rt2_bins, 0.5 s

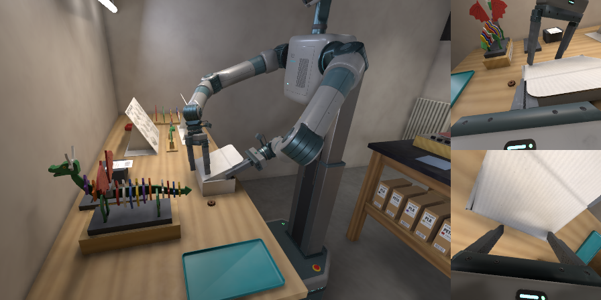R 612 69 966, -6 29 -96, -35 89 29, 120. L 502 151 974, 89 0 -45, -2 -100 -3, 2. Base. Camera 786 983 1478, -28 -87 -40, -96 29 4

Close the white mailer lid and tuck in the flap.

0 128 128 128 128 128 128 16 111 128 135 129 127 128 211 128 128 128
